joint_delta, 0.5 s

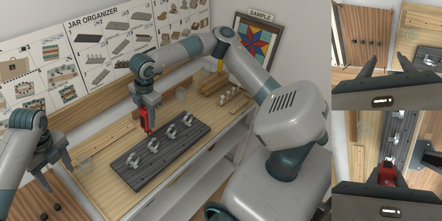R joints 109 18 -93 100 -72 90 -8, 549 -10 192, 0 -1 -100, -100 -1 0, 42. L joints 102 58 -85 106 100 -102 65, 564 356 185, 0 0 -100, 26 -97 0, 77. Torso joints 617. Base. Camera 13 413 887, 52 -51 -68, -70 -71 0

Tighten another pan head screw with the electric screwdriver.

R499500489503497489500490 L499499499498499501499500 B500500500
